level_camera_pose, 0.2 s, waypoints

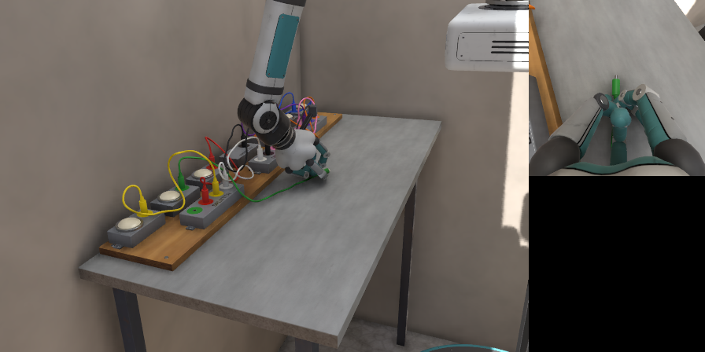R 106 455 1117, 52 72 46, -4 56 -83, 21, tips 0 19 115, -1 2 130, 10 13 147, 14 -14 90, -16 -5 147. Base. Camera 473, -2 38 92, 100 5 0
R526614529552572546496556417021t500500500i500500500m500500500r500500500l500500500 B500500500

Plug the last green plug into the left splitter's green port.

R527616529551572546496556417028t500509485i488502487m498503500r498498503l498503500
